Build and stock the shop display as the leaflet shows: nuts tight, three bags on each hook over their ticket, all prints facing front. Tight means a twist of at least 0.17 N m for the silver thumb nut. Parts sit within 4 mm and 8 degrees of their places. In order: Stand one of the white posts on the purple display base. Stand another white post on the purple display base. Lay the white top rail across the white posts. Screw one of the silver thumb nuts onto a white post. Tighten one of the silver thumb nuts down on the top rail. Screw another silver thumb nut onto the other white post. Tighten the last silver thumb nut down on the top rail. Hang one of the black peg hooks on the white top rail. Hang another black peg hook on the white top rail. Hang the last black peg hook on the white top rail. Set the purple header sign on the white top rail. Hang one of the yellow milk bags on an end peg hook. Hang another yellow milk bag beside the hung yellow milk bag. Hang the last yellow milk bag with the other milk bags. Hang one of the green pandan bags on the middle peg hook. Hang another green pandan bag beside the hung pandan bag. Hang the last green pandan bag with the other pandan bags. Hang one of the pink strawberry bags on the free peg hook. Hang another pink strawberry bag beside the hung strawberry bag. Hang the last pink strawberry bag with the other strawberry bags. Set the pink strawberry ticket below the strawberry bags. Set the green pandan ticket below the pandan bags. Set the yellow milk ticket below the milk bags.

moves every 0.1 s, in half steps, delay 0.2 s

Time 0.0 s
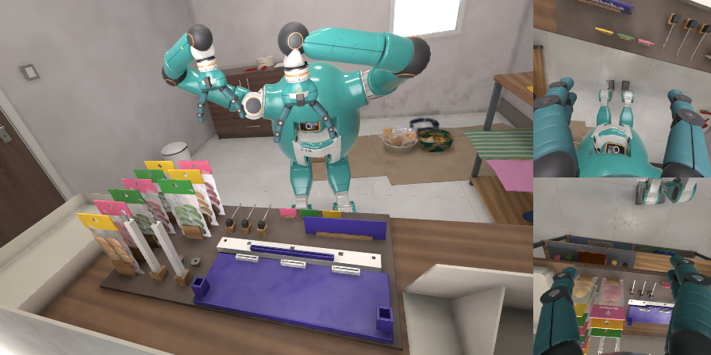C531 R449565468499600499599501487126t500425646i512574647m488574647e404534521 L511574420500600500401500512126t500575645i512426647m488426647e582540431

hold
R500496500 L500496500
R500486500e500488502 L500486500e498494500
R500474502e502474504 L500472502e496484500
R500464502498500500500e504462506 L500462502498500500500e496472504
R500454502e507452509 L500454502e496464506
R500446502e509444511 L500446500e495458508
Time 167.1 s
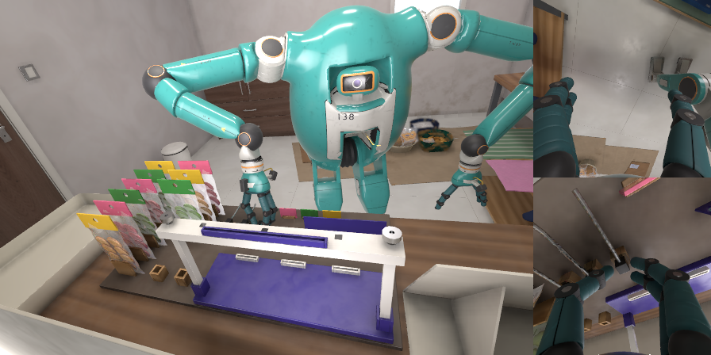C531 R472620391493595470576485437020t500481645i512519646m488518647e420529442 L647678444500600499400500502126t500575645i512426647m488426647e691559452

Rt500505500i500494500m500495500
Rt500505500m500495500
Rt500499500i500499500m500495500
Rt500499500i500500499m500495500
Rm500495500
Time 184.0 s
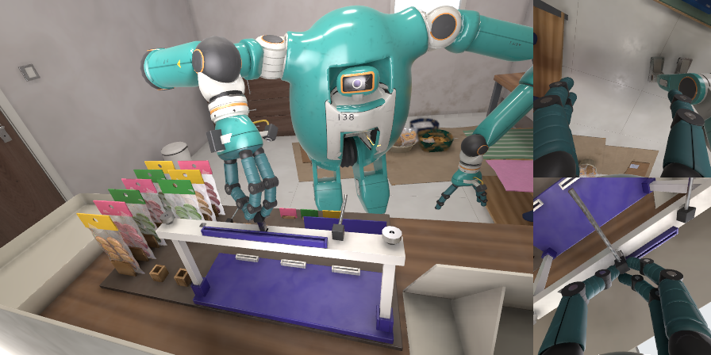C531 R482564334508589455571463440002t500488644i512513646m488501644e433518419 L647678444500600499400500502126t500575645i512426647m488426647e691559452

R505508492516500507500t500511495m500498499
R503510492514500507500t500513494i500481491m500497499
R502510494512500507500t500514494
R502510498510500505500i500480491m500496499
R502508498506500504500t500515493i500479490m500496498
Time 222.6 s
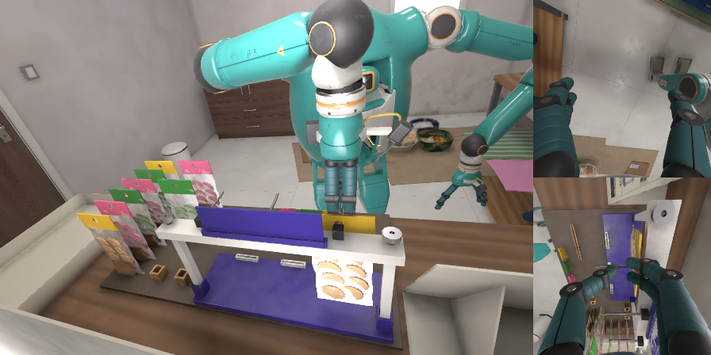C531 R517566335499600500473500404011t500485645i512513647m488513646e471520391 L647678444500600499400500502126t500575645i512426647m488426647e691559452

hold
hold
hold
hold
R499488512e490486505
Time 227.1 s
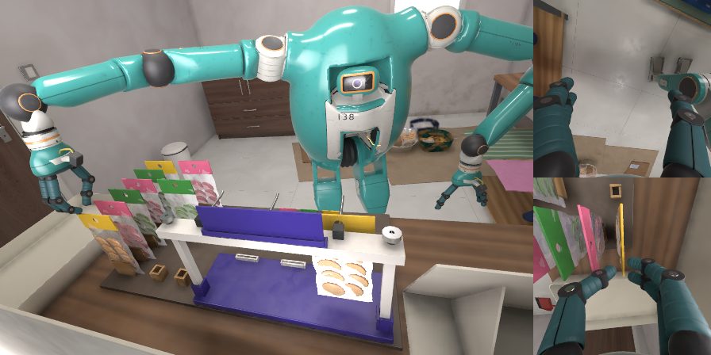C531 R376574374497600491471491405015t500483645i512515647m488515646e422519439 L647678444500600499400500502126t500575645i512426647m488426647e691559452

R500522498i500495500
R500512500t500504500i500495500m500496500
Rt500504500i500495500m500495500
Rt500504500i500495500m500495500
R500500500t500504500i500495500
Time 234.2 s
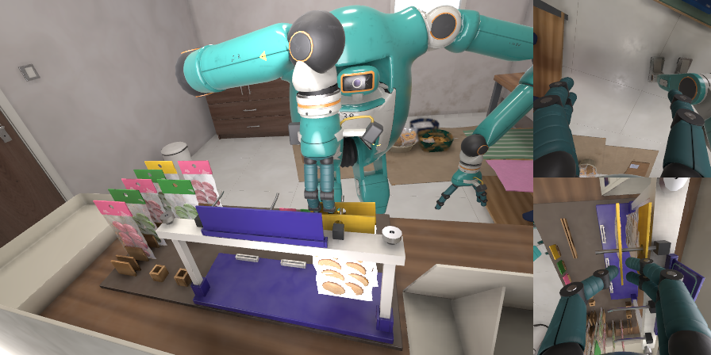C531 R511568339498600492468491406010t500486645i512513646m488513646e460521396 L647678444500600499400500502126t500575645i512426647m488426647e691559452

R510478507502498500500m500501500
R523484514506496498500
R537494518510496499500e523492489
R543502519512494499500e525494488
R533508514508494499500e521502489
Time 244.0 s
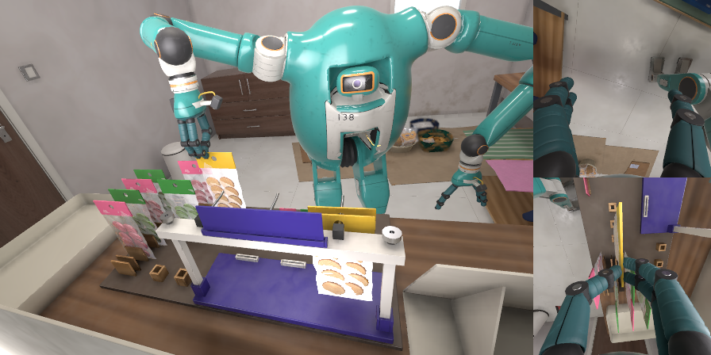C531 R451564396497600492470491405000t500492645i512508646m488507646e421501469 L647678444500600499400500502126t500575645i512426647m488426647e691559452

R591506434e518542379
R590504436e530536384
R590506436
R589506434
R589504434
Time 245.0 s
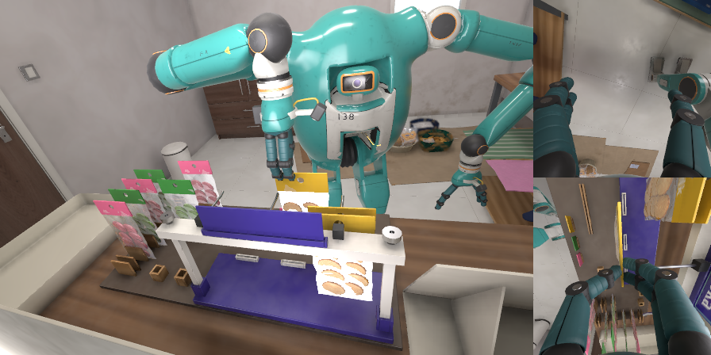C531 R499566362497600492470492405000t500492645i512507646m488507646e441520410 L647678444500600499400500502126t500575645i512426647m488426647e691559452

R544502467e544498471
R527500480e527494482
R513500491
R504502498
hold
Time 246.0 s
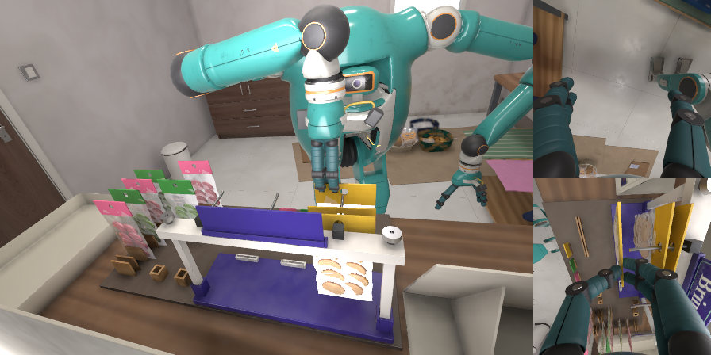C531 R515567350497600491470491405000t500492645i512507646m488507646e457521398 L647678444500600499400500502126t500575645i512426647m488426647e691559452

R493506480
R495508488
R496506494
hold
hold
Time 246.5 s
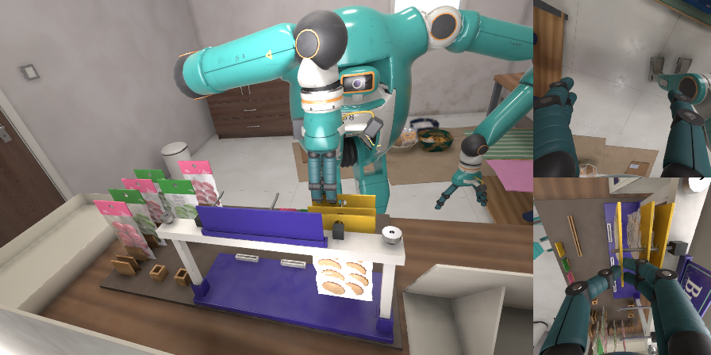C531 R512569344497600492471492405000t500492645i512507646m488507646e458522396 L647678444500600499400500502126t500575645i512426647m488426647e691559452

hold
Rt500505498i500496498m500496498
Rt500499500i500499500m500499500
Rt500498500i500501500m500502500
Rt500497500i500503500m500503500
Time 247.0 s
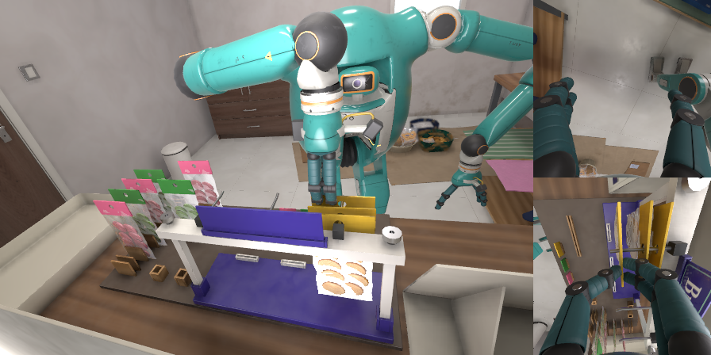C531 R512569344497600492471492405000t500491645i512508646m488507646e458522396 L647678444500600499400500502126t500575645i512426647m488426647e691559452

Rt500497500i500504500m500504500
Rt500497500i500504500m500504500
Rm500504500
Rt500498500i500502500
Ri500502500m500502500
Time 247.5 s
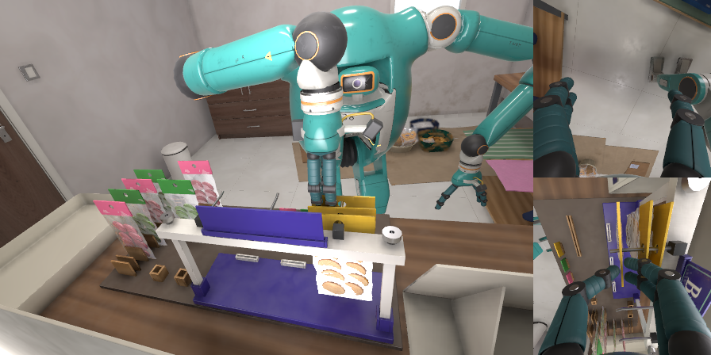C531 R512569344497600492471492405007t500487645i512512646m488511646e458522396 L647678444500600499400500502126t500575645i512426647m488426647e691559452

hold
hold
R502498502
R502490502
R502480502
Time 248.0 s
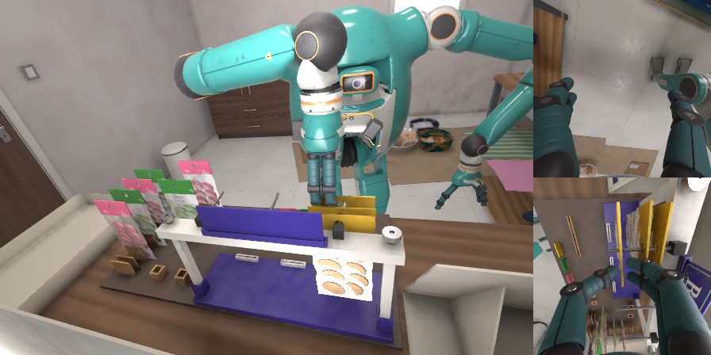C531 R512569344497600492471492405011t500485645i512514646m488514646e458522396 L647678444500600499400500502126t500575645i512426647m488426647e691559452

R510476507502500498500
R525482516506498498500
R537492520508498497500
R541500519510498497500
R531506512508498497500
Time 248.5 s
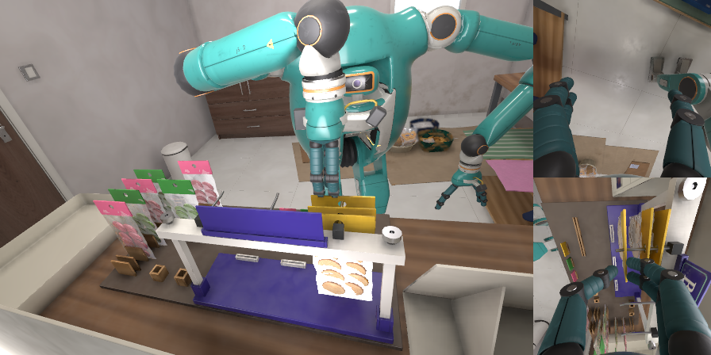C531 R516564347498600495472494404011t500485645i512514646m488514646e461520395 L647678444500600499400500502126t500575645i512426647m488426647e691559452

R514512501504498498500
R501514490
R493508484
R493502482
R495500482
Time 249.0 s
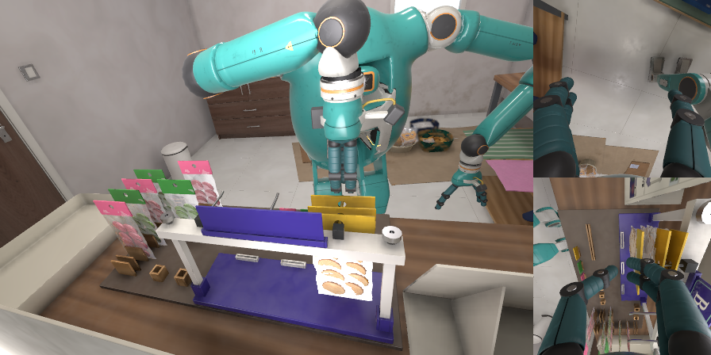C531 R521566348500600500473500404011t500485645i512514646m488514646e464522394 L647678444500600499400500502126t500575645i512426647m488426647e691559452

R497502486
R496500494
hold
hold
hold
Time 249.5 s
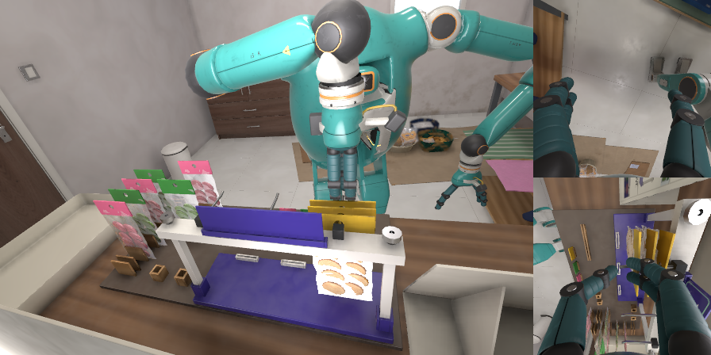C531 R520567344500600500473500404011t500485645i512514646m488514646e465522393 L647678444500600499400500502126t500575645i512426647m488426647e691559452

hold
hold
hold
hold
R501488512
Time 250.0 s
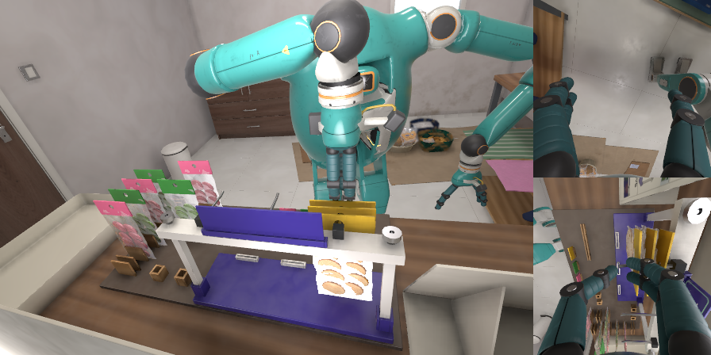C531 R520566344500600500473499404011t500485645i512514646m488514646e465522393 L647678444500600499400500502126t500575645i512426647m488426647e691559452

R500478526t500498500i500502500m500502500
R486474535
R465480542500500502500e458484525
R441490546e437488538
R421500547500502500500e422494551
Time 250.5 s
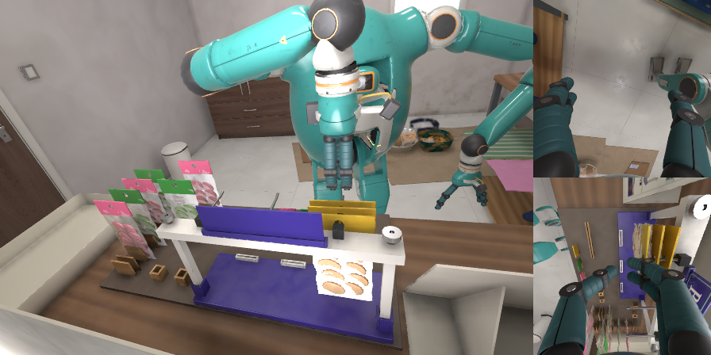C531 R518563349499600499473499404013t500484645i512515646m488515646e462520395 L647678444500600499400500502126t500575645i512426647m488426647e691559452

R409506548500502500500
R407500548
R406504550500500500500
R406504550498500500500
R407504548
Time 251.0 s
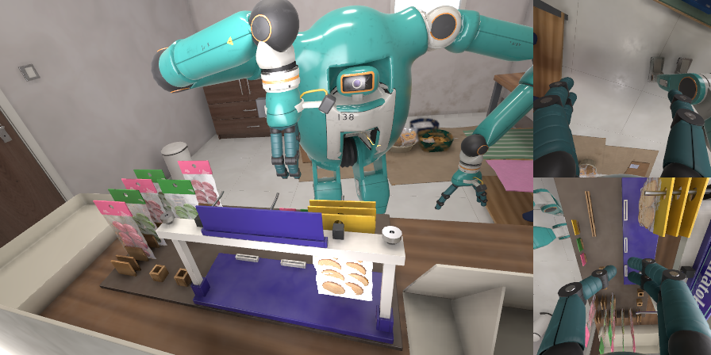C531 R495562362499600498472497404015t500484645i512516646m488515646e438518413 L647678444500600499400500502126t500575645i512426647m488426647e691559452

R406504550
R406504550500502502500
R407504548498502502500
R407504548
R404504550498500500500
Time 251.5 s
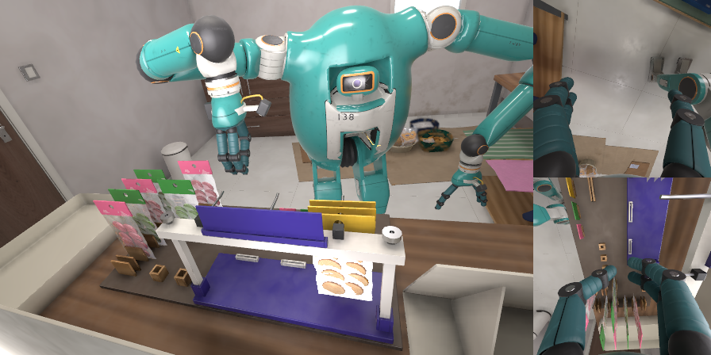C531 R469564376498600496471495404015t500484645i512516646m488515646e423514438 L647678444500600499400500502126t500575645i512426647m488426647e691559452

R406504550
R406504550498500502500
R406504550498502502500
R406504550498502502500
R407506548e513468569
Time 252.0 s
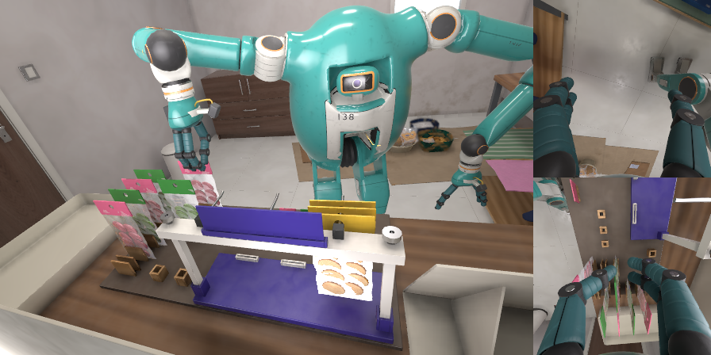C531 R444565388497600494472493404015t500484645i512516646m488515646e420503465 L647678444500600499400500502126t500575645i512426647m488426647e691559452

R411510544498500502500e512480557
R426520535e509488539
R442532526e507490520
R463532514
R480524507
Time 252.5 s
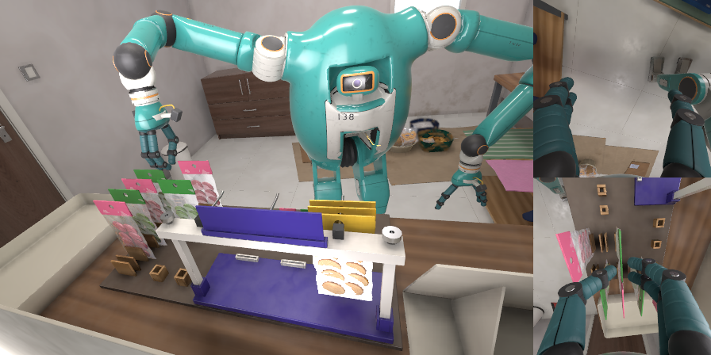C531 R421569399497600492471491405015t500484645i512516646m488515646e423497477 L647678445500600499400500502126t500575645i512426647m488426647e691559452

R492514501
hold
hold
R502500500
R502502500
R500510500
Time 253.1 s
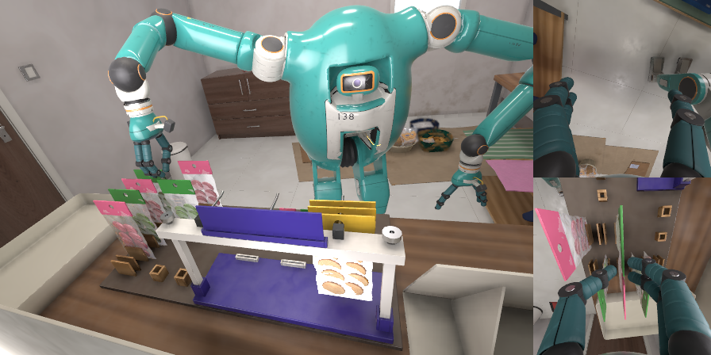C531 R417573401497600492471491405015t500484645i512516646m488515646e423497477 L647678444500600499400500502126t500575645i512426647m488426647e691559452

R498520498
R498526498498500500500
R498526498t500504500i500497500m500496500
R498518500i500496500
R500512500t500504500m500496500
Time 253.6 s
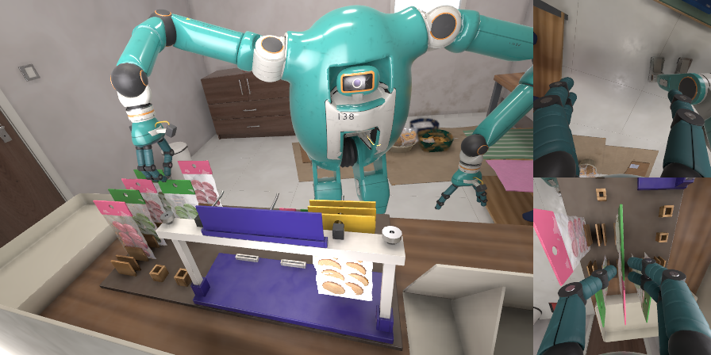C531 R417577400497600491471491405014t500484645i512516646m488515646e423498476 L647678444500600499400500502126t500575645i512426647m488426647e691559452

Rt500504500i500496500m500495500
Rt500504500i500496500
Rt500504500i500496500m500495500
Rt500504500i500496500m500495500
Rt500500501i500496500m500498500
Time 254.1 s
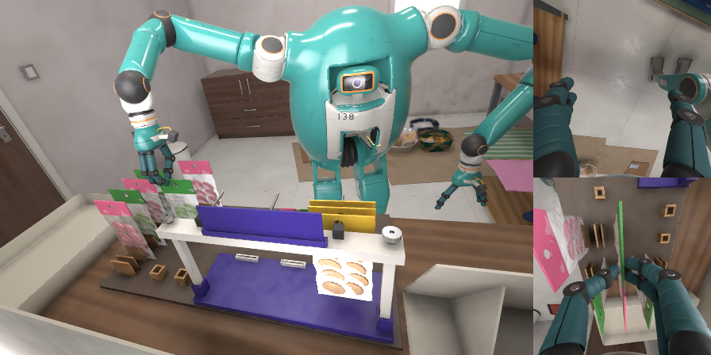C531 R417580400497600491471491405003t500489645i512511646m488510647e423498476 L647678444500600499400500502126t500575645i512426647m488426647e691559452

Rt500501500i500499500
Rt500505497i500497498m500496498
Rt500510495i500495497m500493497
Rt500511494i500493496m500492496
Rt500510495i500493497m500492496
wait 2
R500482498
R500460498
R498434498
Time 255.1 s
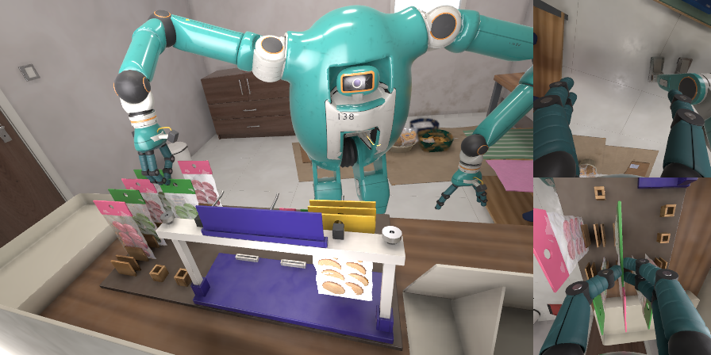C531 R417579400497600491471491405000t500492645i512508646m488507646e423498476 L647678444500600499400500502126t500575645i512426647m488426647e691559452

R500420498
R504426494502500498500
R513444491
R536472476
R559496464
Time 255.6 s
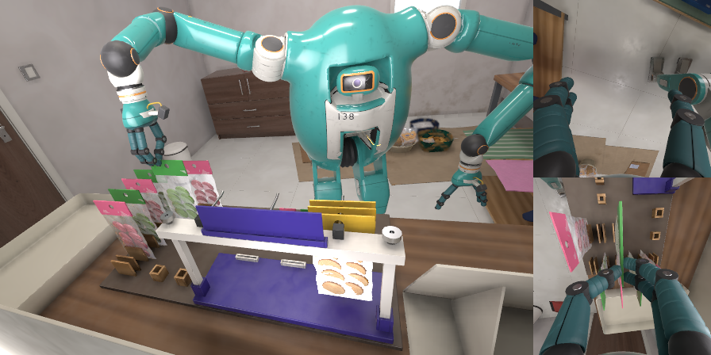C531 R418562399497600492471491405000t500492645i512508646m488507646e424496478 L647678444500600499400500502126t500575645i512426647m488426647e691559452

R579508451
R592512446
R596512442
R596512442
R596512442
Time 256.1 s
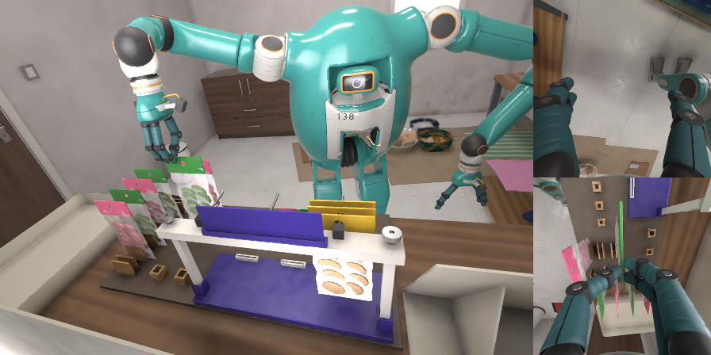C531 R437561388497600492471492405000t500492645i512508646m488507646e420503463 L647678444500600499400500502126t500575645i512426647m488426647e691559452

R594512444e506540406
R594512444498502498500
R596512444
R596512444
R592512446
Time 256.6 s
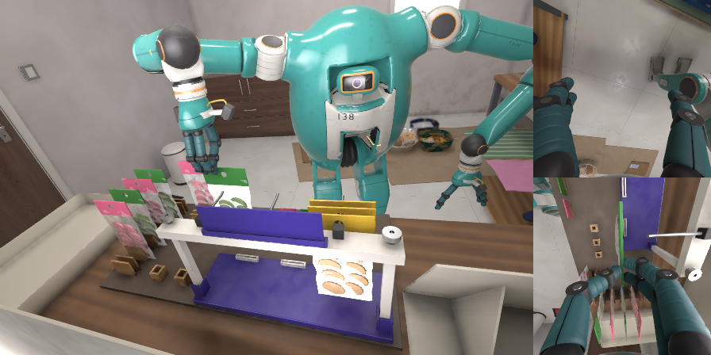C531 R462564373497600492470491405000t500492645i512508646m488507646e423515437 L647678444500600499400500502126t500575645i512426647m488426647e691559452

R579510451
R567508460
R548506473
R531504482
R515502491
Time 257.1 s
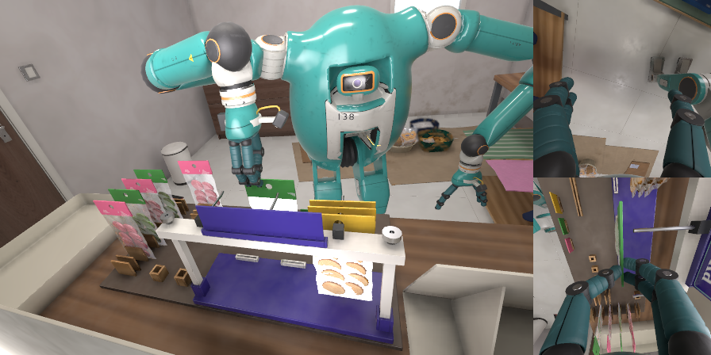C531 R484567361498600492470491405000t500492645i512508646m488507646e434521417 L647678444500600499400500502126t500575645i512426647m488426647e691559452

hold
hold
R494498494500498502500
R489498483500496504500
R489500477500496504500
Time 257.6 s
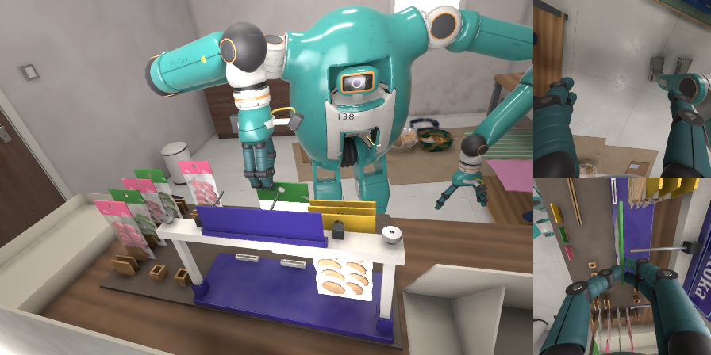C531 R487567359498600492470491405000t500492645i512508646m488507646e436522415 L647678444500600499400500502126t500575645i512426647m488426647e691559452

R491502477
R492502475
R490502471
R490502471e511496489
R492500471
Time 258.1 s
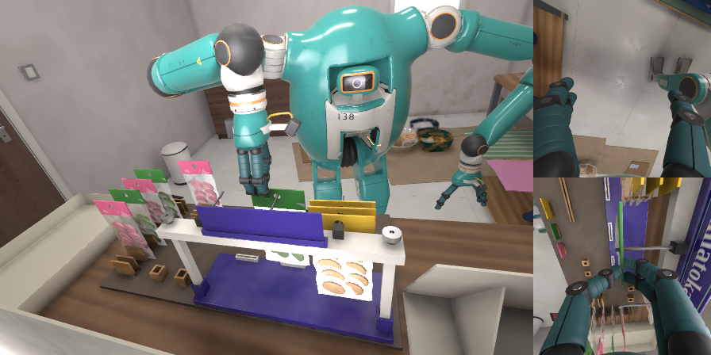C531 R484567353496600492472491404000t500492645i512508646m488507646e438522412 L647678444500600499400500502126t500575645i512426647m488426647e691559452

R493500478
R495506486
hold
hold
hold
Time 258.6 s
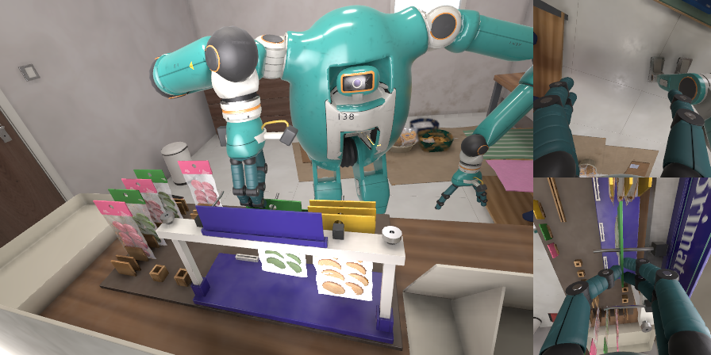C531 R482568347496600492472491404000t500492645i512508646m488507646e440522410 L647678444500600499400500502126t500575645i512426647m488426647e691559452

Rt500507497i500494498m500494498
Rt500502499i500498499m500498499
Rt500499500i500501500m500501500
Rt500498500i500502500m500502500
Rt500497500i500503500m500503500
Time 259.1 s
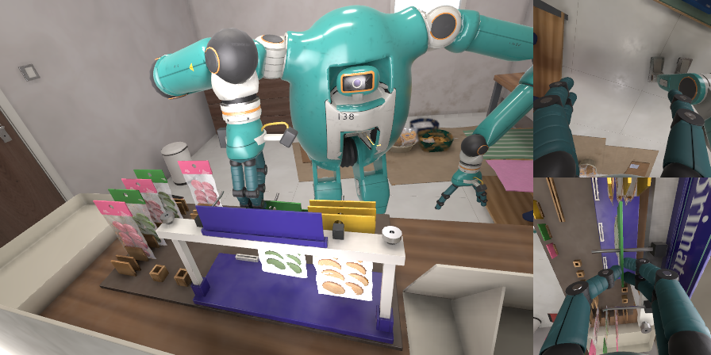C531 R482568347496600491472491404000t500491645i512508646m488507646e440522410 L647678444500600499400500502126t500575645i512426647m488426647e691559452

Rt500496500i500504500m500504500
Ri500503500m500504500
hold
Rt500498500i500501500m500502500
R500498500i500501500
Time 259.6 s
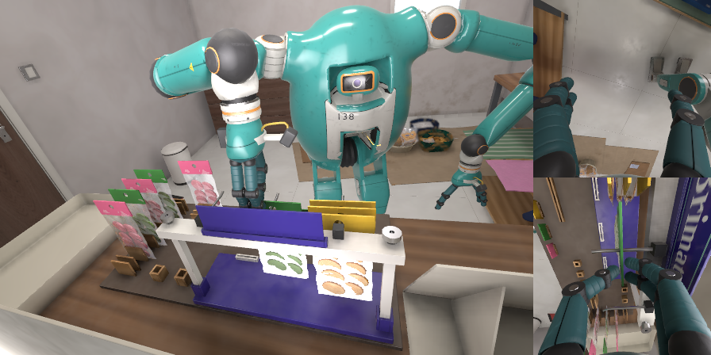C531 R482568347496600491472491404008t500487645i512512646m488512646e440522410 L647678444500600499400500502126t500575645i512426647m488426647e691559452

R500496502m500501500
R500484502
R504476504
R519480511504500498500
R533490516508500497500
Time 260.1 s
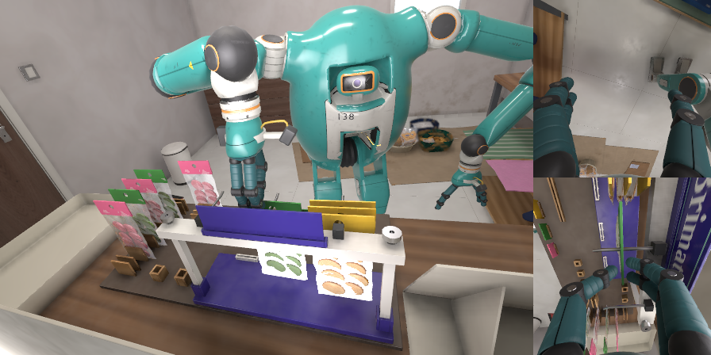C531 R482566347496600491472490404011t500485645i512513646m488514646e440521410 L647678444500600499400500502126t500575645i512426647m488426647e691559452

R539500519510498497500
R537506516510498495500
R522510505
R503512492
R493508484
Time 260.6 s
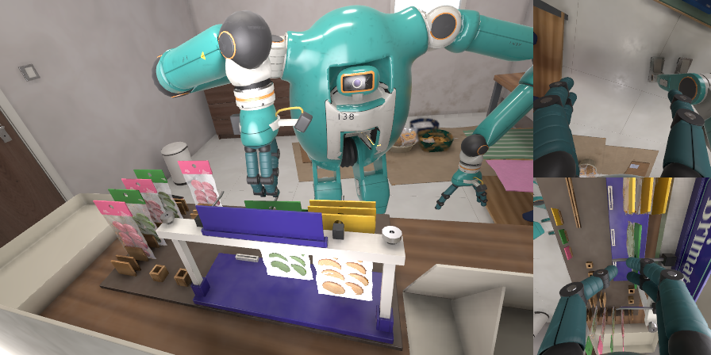C531 R490565351499600498473498404011t500485645i512513646m488514646e443522408 L647678444500600499400500502126t500575645i512426647m488426647e691559452

R493502480
R493498478
R493500480
R493500482
R493500484
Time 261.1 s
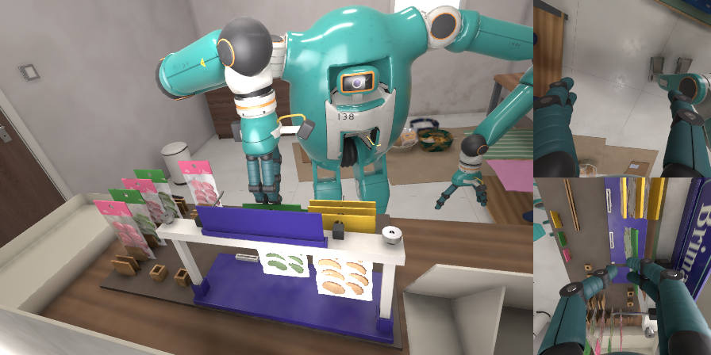C531 R489566347499600499473499404011t500485645i512513646m488514646e446523405 L647678444500600499400500502126t500575645i512426647m488426647e691559452

hold
hold
R500500500
hold
hold
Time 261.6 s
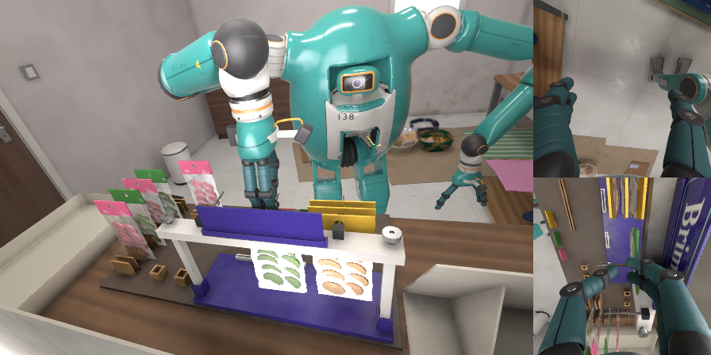C531 R489566344499600499473499404011t500485645i512513646m488514646e447523404 L647678444500600499400500502126t500575645i512426647m488426647e691559452

hold
hold
hold
hold
R499488512
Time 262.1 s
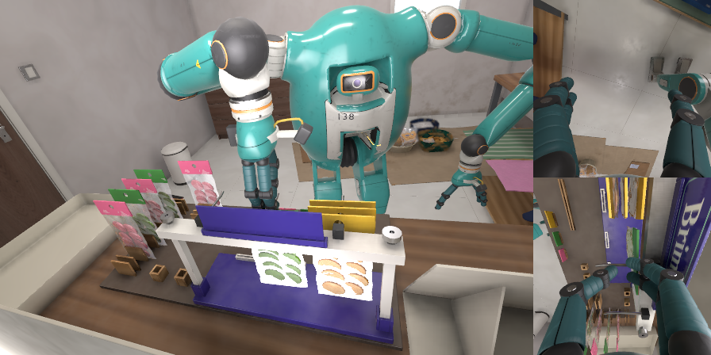C531 R489566344499600499473499404011t500485645i512513646m488514646e447523404 L647678444500600499400500502126t500575645i512426647m488426647e691559452

R498476524t500498500i500502500m500502500
R486474535
R465480540
R437492544
R417500545500502500500e443486566
